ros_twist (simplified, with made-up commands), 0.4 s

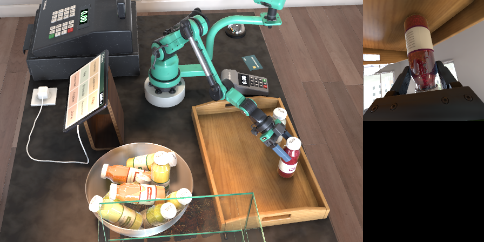R 389 339 109, 53 66 -53, -77 63 2, 48. Camera 1236 -85 1147, -69 8 -72, 10 100 2

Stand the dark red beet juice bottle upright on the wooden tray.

twist: {linear: {x: 0.000, y: 0.000, z: 0.000}, angular: {x: 0.00, y: 0.00, z: 0.00}}
gripper: {position: 0.072}
